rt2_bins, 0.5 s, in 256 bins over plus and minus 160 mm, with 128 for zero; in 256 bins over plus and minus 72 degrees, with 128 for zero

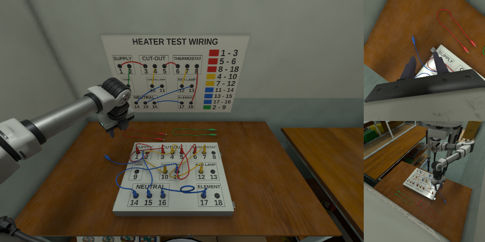R 701 259 202, 26 31 -92, 76 -65 -1, 44. Base. Head 0 39. Camera 256 0 616, 78 0 -63, 0 -100 0

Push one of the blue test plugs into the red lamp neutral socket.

0 120 178 70 154 107 136 154 128 128 128 128 128
